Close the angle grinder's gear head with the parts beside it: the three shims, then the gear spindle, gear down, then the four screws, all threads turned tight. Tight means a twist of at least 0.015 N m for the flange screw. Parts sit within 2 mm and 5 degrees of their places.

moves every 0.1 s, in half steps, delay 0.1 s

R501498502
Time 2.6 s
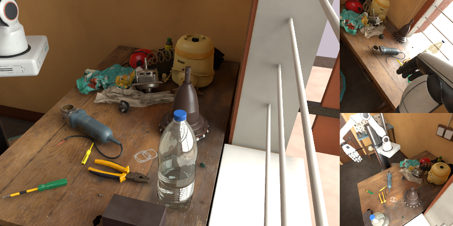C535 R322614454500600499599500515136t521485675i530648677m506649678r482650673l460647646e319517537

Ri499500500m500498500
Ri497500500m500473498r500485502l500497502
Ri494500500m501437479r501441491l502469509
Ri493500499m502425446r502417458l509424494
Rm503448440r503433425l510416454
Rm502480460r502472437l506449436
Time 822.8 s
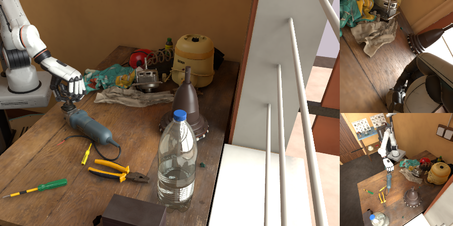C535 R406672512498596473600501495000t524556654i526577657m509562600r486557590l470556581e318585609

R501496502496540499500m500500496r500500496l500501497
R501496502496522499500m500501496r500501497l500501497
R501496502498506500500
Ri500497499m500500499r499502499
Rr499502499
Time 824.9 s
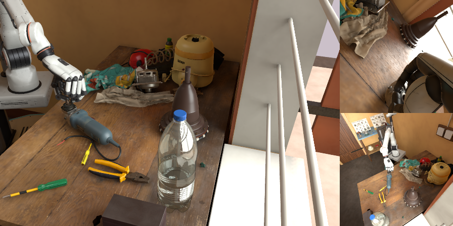C535 R407671512498595470600501496000t524553655i526579657m509562595r485559584l469558577e318585610

R498502500502444499500
R496502499504440499500i499501500m500500502r500499501l500500501
R496502501504444501500m500498505r500498504l500499502
R498502501504468501500
Rm500500503r500500503l500500502
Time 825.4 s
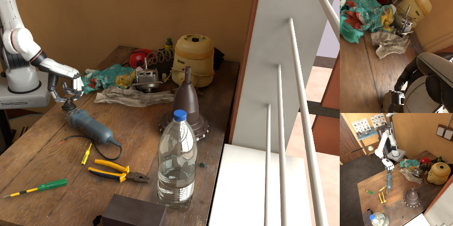C535 R407671512512595473591500542000t524553655i526581657m509560599r486558588l469557579e322587599

R500502502502500500500m500501502r500500503l501500502
Rm500501502l501500502
hold
Rl501499501
hold
R500502502
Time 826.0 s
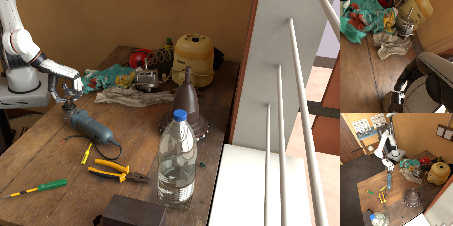C535 R407671512512596473591500542000t524553655i526581657m509561601r486557591l470556582e322587598

hold
R500502502
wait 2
Rt500499500
Ri500501500
R500496500
R500494500
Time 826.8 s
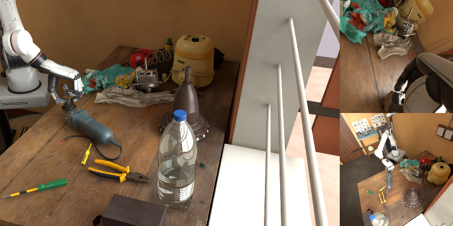C535 R407671512512596474591500542000t524553655i526581657m509561601r486557591l470556582e322587598

R500492502
hold
Rm499500501
Rm499500503r500500501l500500502
Rr500500502
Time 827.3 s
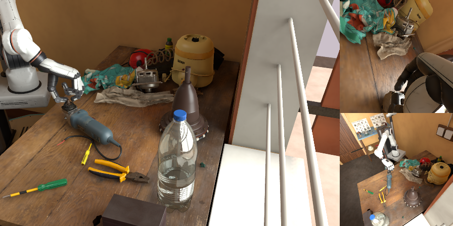C535 R407670512512596473591500542000t524552655i526582657m509561602r486557591l470556582e322587598

R500498502500502500500i500499499m500501503r500500502l500500502
R501494502500512498500r500500502
R505490503501522494500l501500501
R507492504502532492500
R509496504502538490500
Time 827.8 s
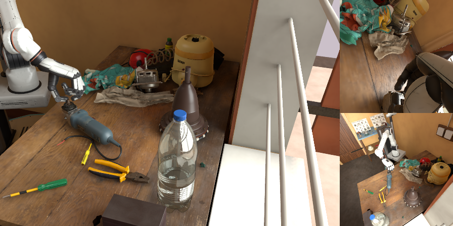C535 R408669512511596473595497531000t524552655i526582657m509562605r486557594l470556584e320586602

R509498504500532492500
R505498505499522494500
R501498502499512496500
R500498502
hold
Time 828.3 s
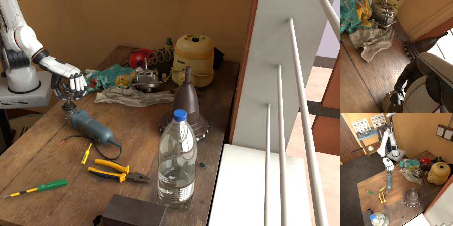C535 R409670513511596473599492509000t524552655i526582657m509562605r486557594l470556584e318585607

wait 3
R500498500
hold
hold
Rm499500501
R500500500
R500502500i501499500
hold
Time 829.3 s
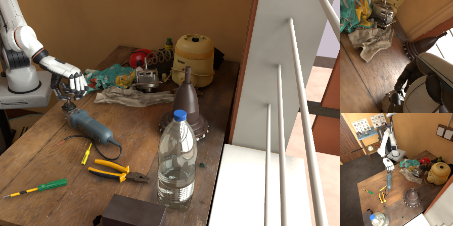C535 R409670512511595472599492509000t524552655i526581657m508562605r486557594l470556584e318585607

R500502502
R500502502
R500502502
R500502502
R500502502
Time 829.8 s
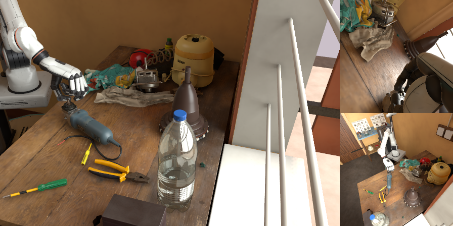C535 R409670513511595472599492509000t524552655i527581657m508562606r486557594l470556584e318585607

R500504500i499500500m501500500
R500498500
hold
hold
hold
hold
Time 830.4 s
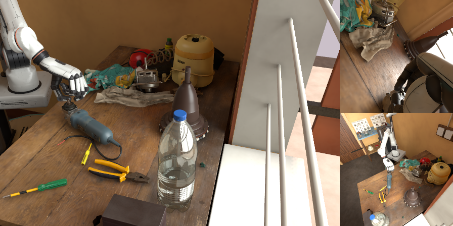C535 R409670512511595472599492509000t524553655i526581657m509562605r486557594l470556584e318585607

hold
hold
R498500501
hold
hold
R500500500
Rt500499500
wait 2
R496498501499500506500
R492496500498502510500t500499501
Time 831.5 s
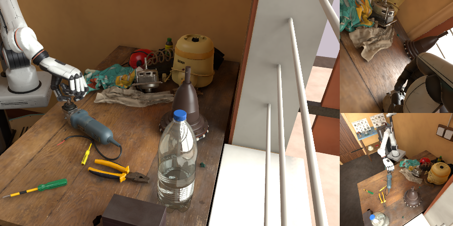C535 R409670512509596472599493509000t524552654i526581657m509562605r486557594l470556584e318585607

R492498498497502512500
R492500498498502510500
Rt500501500
R498498501500500502500
hold
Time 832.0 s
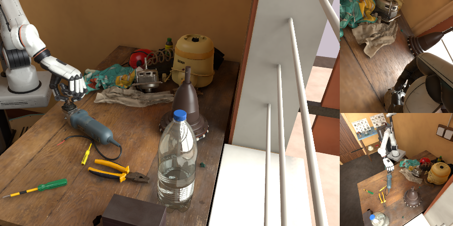C535 R407671512502596471600500508000t524552655i526581657m509562605r486557594l470556584e319585607

hold
R500500500
R500502500
R500502502
R500502502
R500502502
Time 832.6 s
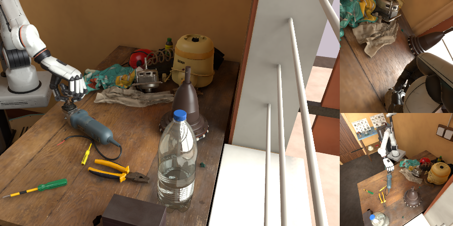C535 R407671512502596471600500508000t524553655i526581657m509562605r486557594l470556584e319585607

hold
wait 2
Rt500505500i500495500
hold
Rt500505500i501495500
Rt500500499i500499499
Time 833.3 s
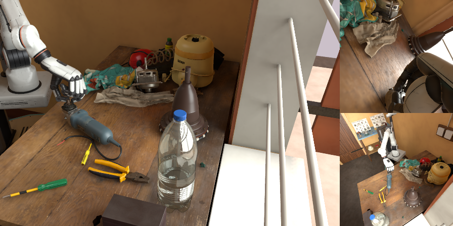C535 R407671512502596471600500508000t524556655i526578657m509561605r486557594l470556584e319585607

Rt500502498i500497498m500500498r500500498l500500498
Ri500497498m500499495r500500496l500500496
Rr500500496
Ri500498499m500500495r500500496l501501496
Rr500501496
Rm500501497
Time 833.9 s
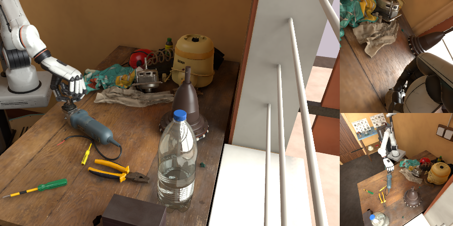C535 R407671512502596471600500508000t524556655i526578657m509561598r486558588l470557579e319585607

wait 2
R500498502m500500499r500501499l500500499
R501498502500510500500r500501498
R500498502500524500500i501497499m500500499
R500498500500534500500m500501499
R500498500498538500500t501503498i501496498m500501498r500501498l500501499
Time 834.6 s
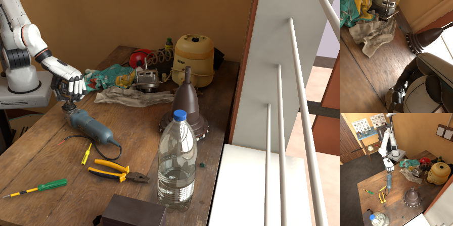C535 R407671512499596471600500496000t524556654i526578657m509562596r486559585l470557577e318585610

R500498500498538500500t501504498m500501497r499501497l500501498
R500500500498536500500t501505498i500496498m500500496r499501497l501501497
R500498500498528500500i500495497m500501496r500501497l501501497
Rt501506497r500501497l500501498
Rm500501498r500501498l500501498
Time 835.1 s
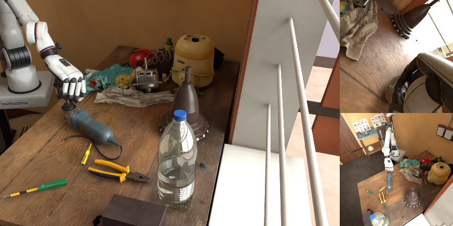C535 R406671512490596473594500465000t524556655i526577657m509564591r486560581l469559574e316584613

R500500500500500502500t501505497
Rt501503498i501497499
Ri500498499m500499502r500500502l501499502
Rt501503499m500499504r500499503l501499503
Rt500502500i500499500m500500501r500500501l500500501
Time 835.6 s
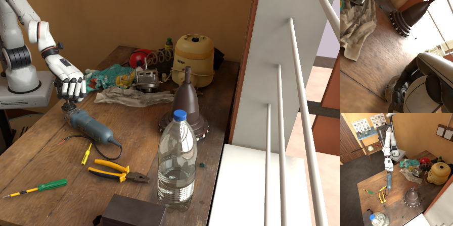C535 R406671512490596473594500465000t524556655i526577656m510563591r486560581l469559574e316584613

R500498502500498500500t499500500i500499500m500501498r500501498l500501498
R500500502500488500500t500499500i500501500
R497500503500472500500t500498500i500502500
R497500503500460498500
R500498502500454498500
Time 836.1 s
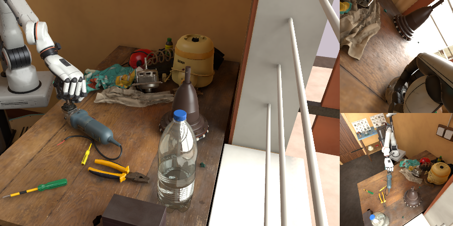C535 R406671512493595471598501479000t524554655i526579657m510564590r486561580l469559572e317584612

R501500502502450499500i500501500m500498507r499500504l501497504
R501500502502444499500m499499508r499500506l500498504
R500500502502438499500m499500508r500498505l501498507
R500500502502440500500m500501505r501496506
R500500500504462501500m500500503r500497505l501500502
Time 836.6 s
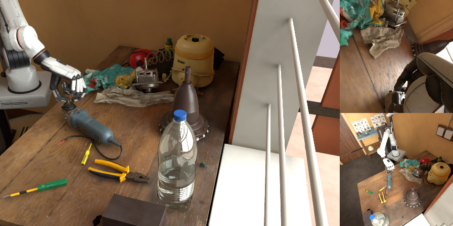C535 R408671513510595471595500532000t524554655i526580657m509563598r486559586l469557579e321586601

Rm500500503r500498504l500500502
Rm500500503r500500503l500500502
Rr500500503l500500502
Ri500497500m500499504r500501503l501499503
Ri500495500
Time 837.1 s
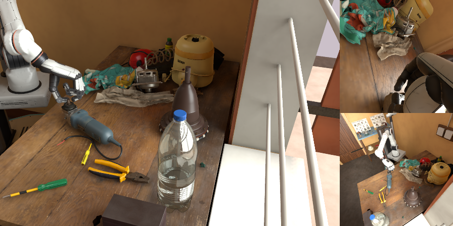C535 R408671513512596474591500542000t524553655i526580657m509563603r486557593l469556582e322587599

R500500502500508500500i500495500
R500500502500530500500t500502499i500499499
R500498502498552500500t501505498i501497498m500500497r500500497l500500498
R500496500498560500500m500499495r500500496l501500496
R498496500498558500500m500500495r500500496
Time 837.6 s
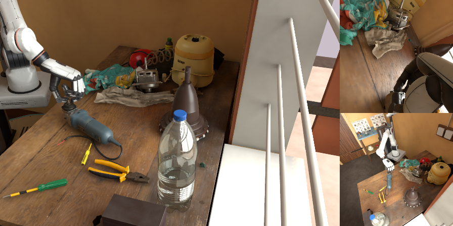C535 R407672512504596472599500515000t524555655i527576657m509562604r486557592l470555583e319585606

R498496500498552501500t500505498i500496498m500500495r500500496l501501496
R500498502496546501500m500500495r500500496l501501496
R500498500496542499500t500506498i501494497m500500496r500500496
R500496500496536499500t500504498i501496497m500500496r500501496l500501497
R500496500
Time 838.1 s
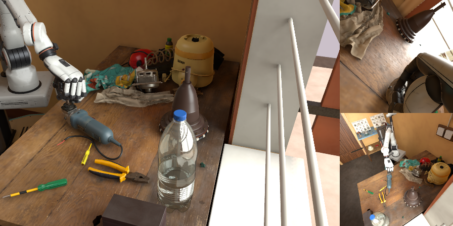C535 R406672512491596473595500469000t525556655i526576657m509562596r486557586l470557577e317584613

R500496500498504500500
Rt500503499i501496498m500501500r499502500l500500501
hold
Rt500502499i500498499r500501500l500501500
Rt500501500i500500499m500499500r501499500l500500499
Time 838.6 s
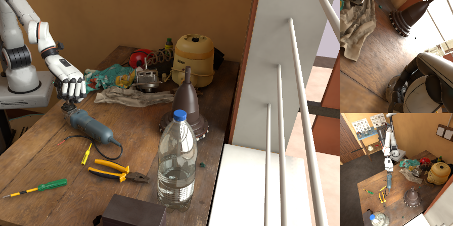C535 R406672512490596473594500465000t525556655i527576657m509562594r486559584l469557576e316584613

R500498502500492500500t500499500i500501500
R500498502500476500500t500498500i500502500
R500500502500464500500
R499500504500458500500i499502500m500500503r500499502l501500502
R499500504502452500500m500500507r499499506l501499505
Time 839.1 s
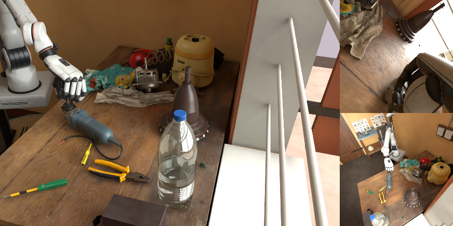C535 R407671512495595471599500484000t525554655i526579657m509561594r487558584l469557575e317584611

R500500502502448499500m500500504r499499506l501499505
R500500502502442499500m499500503r499500506l500499506
R499502504504440499500m499500503r500500503l500500502
R500502502504460499500r500500502l500500502
R500502500504484501500m500500503
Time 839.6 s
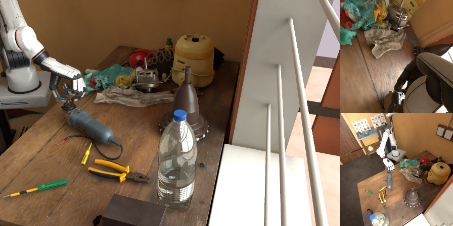C535 R408671513511595472594500535000t525553655i526580657m509561601r486557592l470556583e321587601

Rm500501503
hold
Rm500501502
Rt500501499
Ri501495500m500501502r500500501l501499501
R500498502500502500500
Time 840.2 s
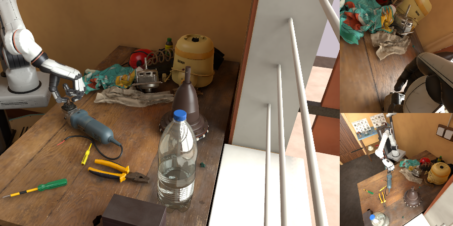C535 R408672513511596473592500538000t524553655i526580657m509561604r486557593l470556583e322587600

R500498502498512500500i501495500m500500501
R500498502498534500500t500502499i500500498m500500499r500500499
R500498502500552500500t500505498i500499497m500500496r500500496l500501497
R500498500500556500500t501508498i501495497m500499495l501500496
R500498500498554500500t501507498m500500495r500500496l501501496
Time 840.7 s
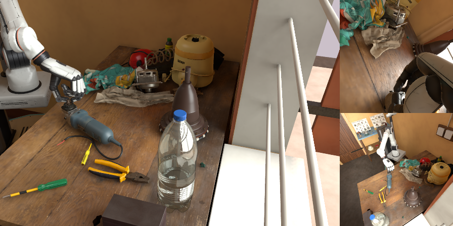C535 R407672512503596472599500510000t524554654i527576656m509562603r486557591l470556582e319585607

R498498500496548501500m500500495r500500496l501501496
R498500500496544501500m500500496r500500496
R500500500498538500500m500500496r500501496l500501497
R500500502498522500500m500500496r500501496l500501497
Rm500500496r500501496l500501497
